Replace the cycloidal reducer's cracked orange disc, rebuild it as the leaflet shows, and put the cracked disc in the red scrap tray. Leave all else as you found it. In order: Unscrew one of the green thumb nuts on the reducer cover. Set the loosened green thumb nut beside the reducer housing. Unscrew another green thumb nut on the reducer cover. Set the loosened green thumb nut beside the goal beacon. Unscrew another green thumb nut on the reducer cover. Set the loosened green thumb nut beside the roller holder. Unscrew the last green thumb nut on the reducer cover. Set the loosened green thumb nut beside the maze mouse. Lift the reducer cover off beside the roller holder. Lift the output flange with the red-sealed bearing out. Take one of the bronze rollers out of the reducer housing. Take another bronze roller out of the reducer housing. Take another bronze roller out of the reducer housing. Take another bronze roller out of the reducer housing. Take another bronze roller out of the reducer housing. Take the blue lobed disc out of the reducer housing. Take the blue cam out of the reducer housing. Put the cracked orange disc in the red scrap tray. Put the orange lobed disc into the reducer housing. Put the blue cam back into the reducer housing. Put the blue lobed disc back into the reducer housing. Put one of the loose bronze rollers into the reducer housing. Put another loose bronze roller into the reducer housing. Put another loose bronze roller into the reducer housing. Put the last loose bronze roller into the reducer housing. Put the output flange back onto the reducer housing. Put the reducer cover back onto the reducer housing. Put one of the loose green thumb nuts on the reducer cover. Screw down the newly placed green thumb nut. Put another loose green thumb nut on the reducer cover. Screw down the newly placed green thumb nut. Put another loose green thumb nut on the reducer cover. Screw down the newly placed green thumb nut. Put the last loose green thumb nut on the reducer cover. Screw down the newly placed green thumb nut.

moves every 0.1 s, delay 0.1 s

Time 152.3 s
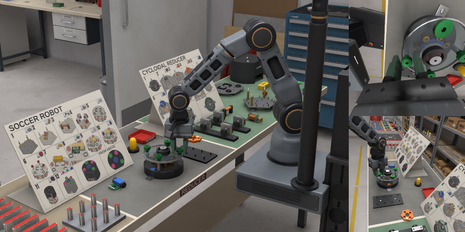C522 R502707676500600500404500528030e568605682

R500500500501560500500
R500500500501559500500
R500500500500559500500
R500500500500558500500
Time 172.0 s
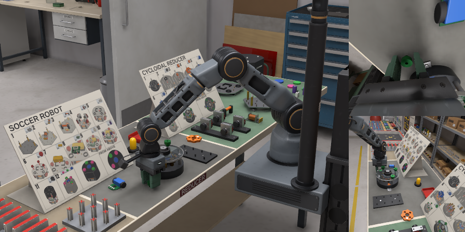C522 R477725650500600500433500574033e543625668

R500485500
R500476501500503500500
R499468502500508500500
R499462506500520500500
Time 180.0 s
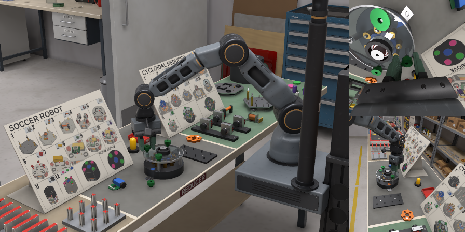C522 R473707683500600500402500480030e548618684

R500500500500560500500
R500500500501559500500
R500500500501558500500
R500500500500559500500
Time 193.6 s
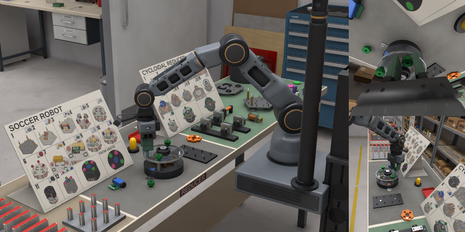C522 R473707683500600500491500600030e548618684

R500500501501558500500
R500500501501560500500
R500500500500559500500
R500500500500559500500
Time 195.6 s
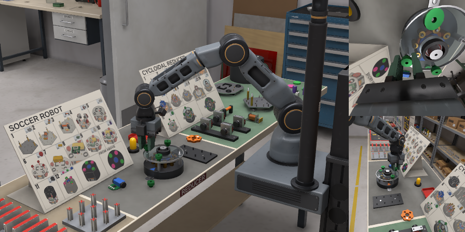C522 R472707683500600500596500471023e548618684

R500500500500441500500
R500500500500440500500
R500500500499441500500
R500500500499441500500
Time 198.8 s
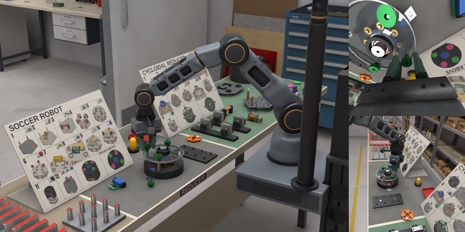C522 R472707683500600500405500470030e548618684

R500500500500559500500
R500501500500559500500
R500500499500558500500
R500499500501558500500
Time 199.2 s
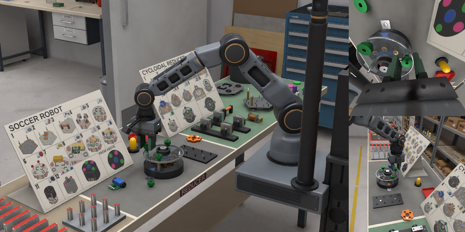C522 R473707683500600500417500555030e548618684

R500500500501559500500
R500500500500560500500
R500500500500559500500
R500500500500559500500
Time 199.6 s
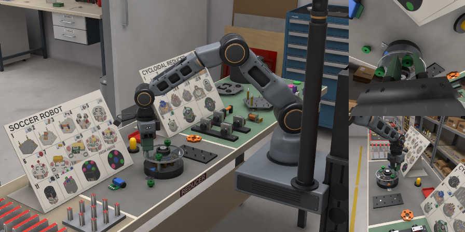C522 R473707683500600500490500600030e548618684

R500500500500559500500
R500500500501559500500
R500500500501559500500
R500500500500558500500
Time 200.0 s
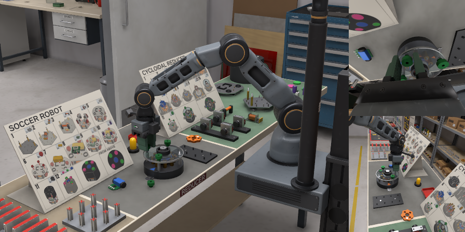C522 R472707683500600500572500570030e548618684

R500500501500559500500
R500500501501559500500
R500500500501559500500
R500499499500559501500
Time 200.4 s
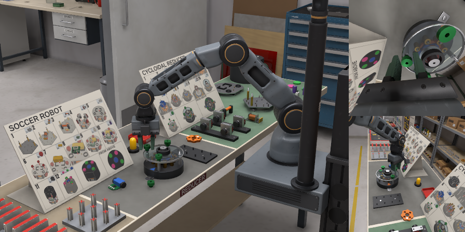C522 R472707683500600500599500488030e548618684

R500499500500555501488
R500500500500534500500
R500501500500512500500
hold
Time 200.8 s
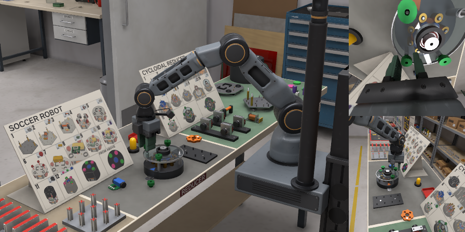C522 R472707683500600500566500424030e548618684

hold
hold
hold
hold
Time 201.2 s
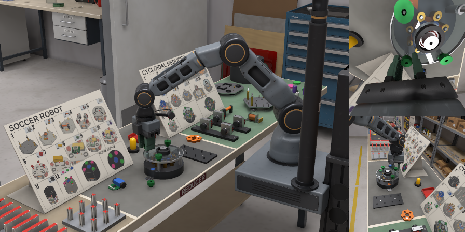C522 R472707683500600500564500423024e548618684

hold
hold
R501500500500475499500
R501499500500450499500
R501499500500442500500
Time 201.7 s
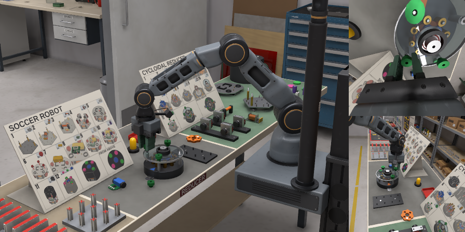C522 R472707683500600500582500443024e548618684

R500499500499442500500
R500499500499442499500
R500499500499441500500
R500499500500441500500
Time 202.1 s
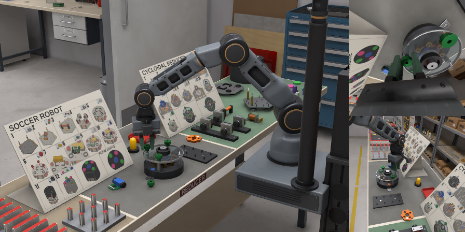C522 R473707683500600500596500526024e548618684

R500499500500440500500
R500499500499441500500
R500499500499441500500
R499500500500441500500
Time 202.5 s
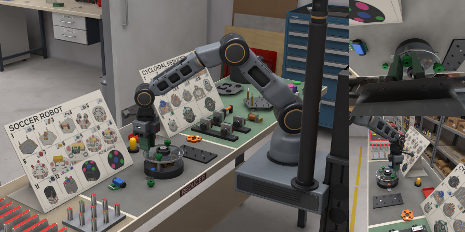C522 R473707683500600500539500592024e548618684

R499500499500441500500
R499500499499442500500
R499499499499441500500
R499500499499440500500
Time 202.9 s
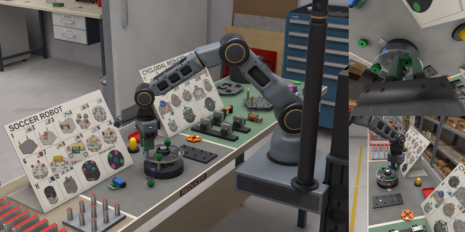C522 R473707683500600500453500588024e548618684

R500500499499441500500
R500500499499441500500
R500500499499441500500
R500500499500440500500
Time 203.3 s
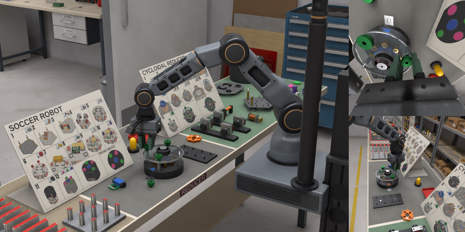C522 R473707683500600500402500519024e548618684

R500500499500441500500
R500500499499441500500
R500500499499441500500
R500500499499441500500
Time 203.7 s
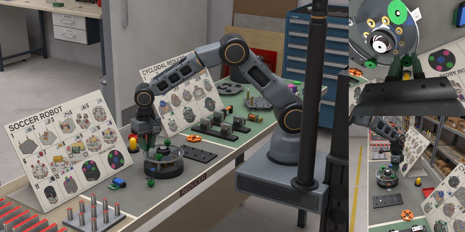C522 R472707683500600500424500435024e548618684

R501499499499445500500
R501499499500466500500
R501498499500488500500
hold
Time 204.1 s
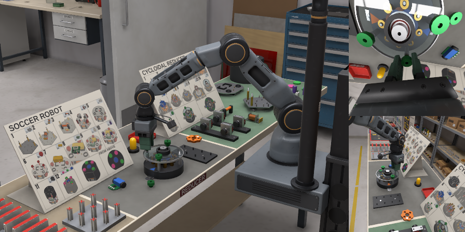C522 R472706683499600501478500403024e548617684

hold
hold
R500490500500504499500
R500481502500510499500
R500482507500527500500
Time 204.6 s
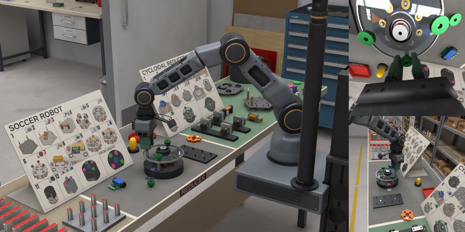C522 R472705683500600500477500403024e549617684

R500488512500545500500
R499495514500554500500
R499498513501555500500
R499501513501554500500
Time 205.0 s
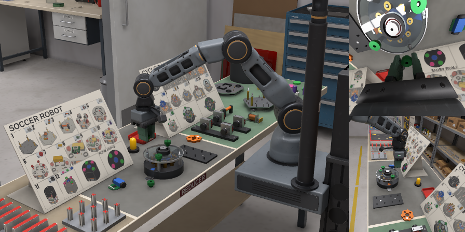C522 R472699687500600500427500432024e550616686

R498502513501554500500
R498503513500555500500
R499503513500555500500
R499504513501554500500
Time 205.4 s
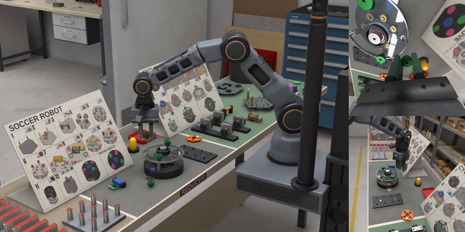C522 R472700693500600500400500508024e550616688

R499505513501554500500
R499507513500554500500
R499508513500554500500
R499510513501555500500
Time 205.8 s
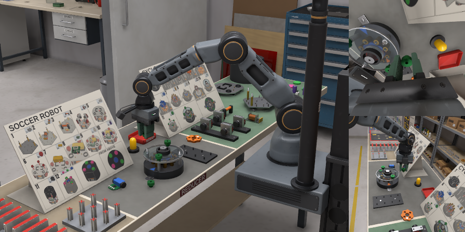C522 R471702699500600500438500579024e548618690

R499511513501554500500
R499513513500554500500
R499515513500554500500
R498520513501555500500
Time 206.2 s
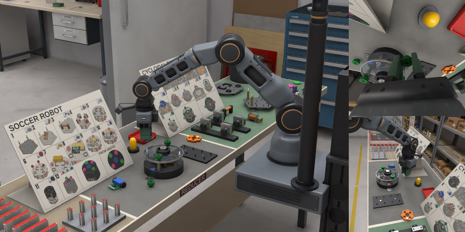C522 R471707704500600500516500599024e546620693

R498526512501552500500
R499530509500540500500
R500531506500525501500
R500524503501512501500
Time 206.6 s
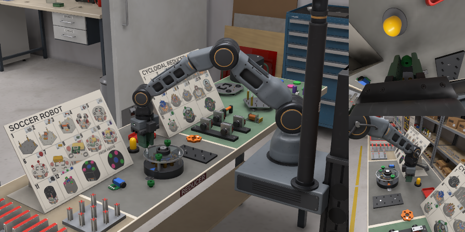C522 R470718710501600500578500562024e542625696

R500516501
R500507500500500500500
hold
hold
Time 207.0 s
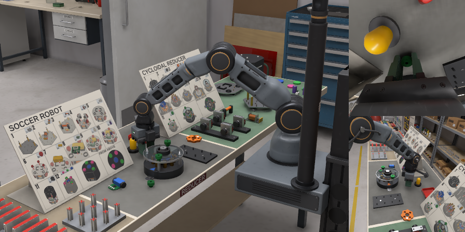C522 R470725710500600500585500553024e539628697

R501502500500500500510
hold
hold
R500501500500500499500
R500500500
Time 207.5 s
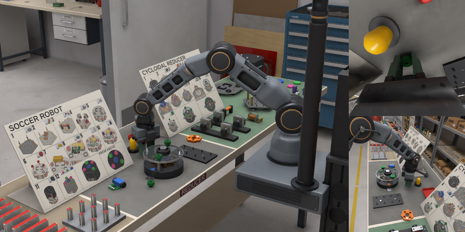C522 R470725710499600500585500553029e540628697

hold
R500495500
R500486500
R501475499500503500500
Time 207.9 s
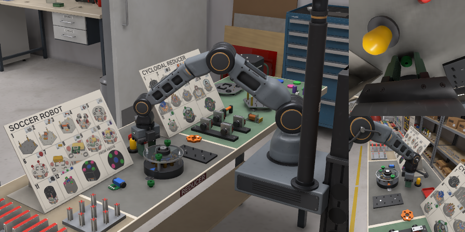C522 R470725710500600500585500553034e540628697

R503467497500509500500
R508464493500523500500
R515463488500540500500
R519468485500551500500
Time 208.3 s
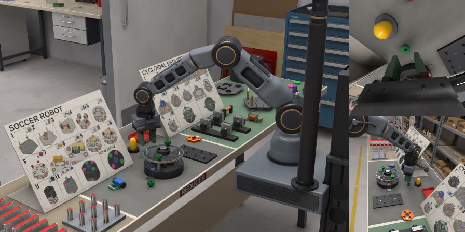C522 R472712709500600500593500538034e545621695

R520476485500554500500
R520484485500555499500
R520489485500555499500
R520493485501555500500
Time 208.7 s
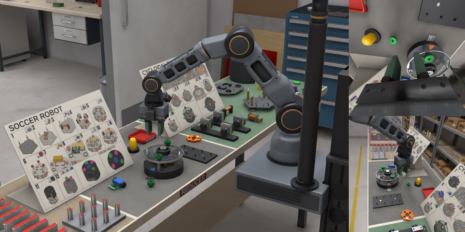C522 R480701702500600500592500461034e555612691

R520497484501555500500
R517503486500549500500
R513511490500538500500
R508513494500524500500
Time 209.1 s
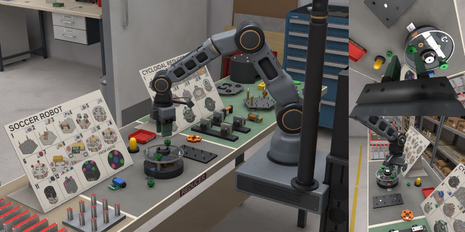C522 R488699696500600500536500407034e562608688

R504507497500510499500
hold
R500500500500500500500
hold
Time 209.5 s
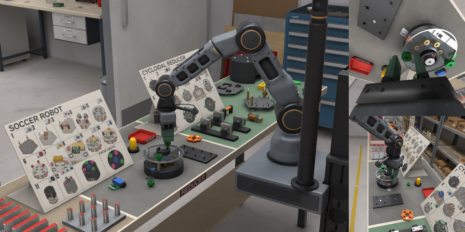C522 R491703694500600500515500401034e562608688

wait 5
R499509501
R499516501
R500513501
R501504500499500500484
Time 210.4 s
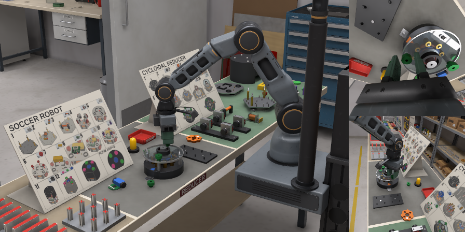C522 R490706694500600500515500401034e560609688

hold
hold
hold
hold
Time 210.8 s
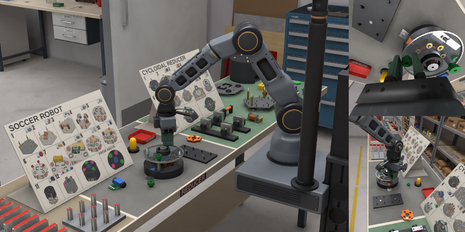C522 R491707694500600499515499401025e560609688

hold
R500500500500496500500
R500499500500475500500
R500499500500453501500
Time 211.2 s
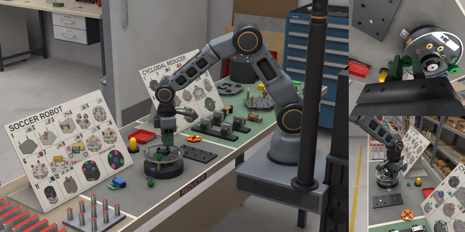C522 R491707694500600500522499402024e560609688

R500499500500442501500
R500499500500441500500
R500499500500442500500
R499499500499441500500
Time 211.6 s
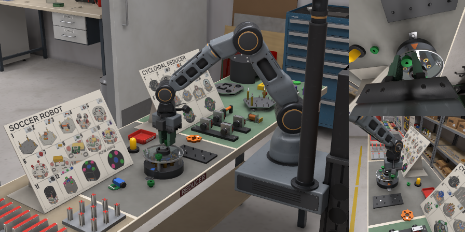C522 R491707694500600500588500452024e560609688

R499499500499441500500
R499499500499440500500
R499499500500440500500
R499499500500441500500
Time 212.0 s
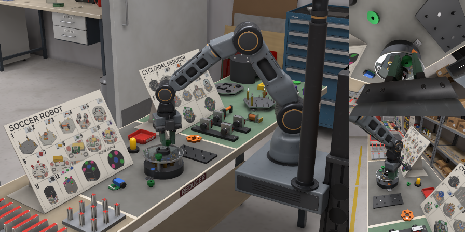C522 R491707694500600500592500539024e560609688

R499499500499441500500
R499499500499441500500
R499499500499441500500
R499499500499441500500
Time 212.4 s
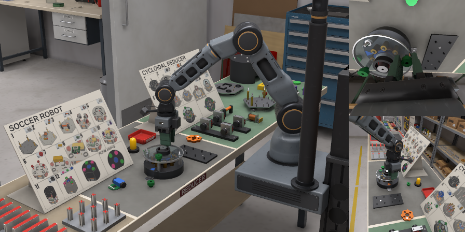C522 R491707694500600500528500596024e560609688

R499499500499440500500
R499499500499442501500
R499499500499441501500
R499499500499441500500
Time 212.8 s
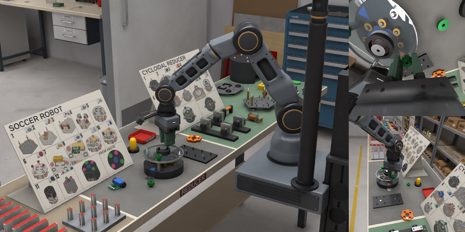C522 R491707694500600500443500582024e560609688

R499499500499441500500
R499499500499442500500
R499499500499441500500
R499500500499441500500
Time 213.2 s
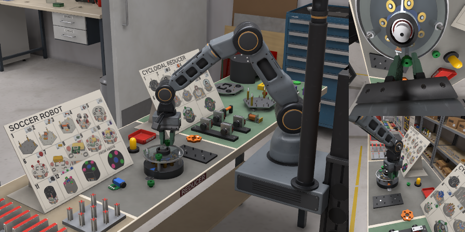C522 R491707694500600500400500507024e560609688

R499500500499441500500
R499499500500441500500
R499499500500441500500
R499499500499445500510
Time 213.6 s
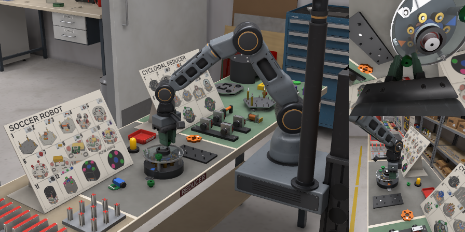C522 R491707694500600500432500426024e560609688

R499499500499465500506
hold
R500500500500498501500
hold
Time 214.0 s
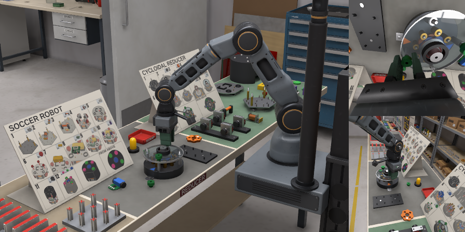C522 R490707694500600500469500405027e560609688

R500500500
R500500500500505500500
R500500500500525500500
R500500500500547500500
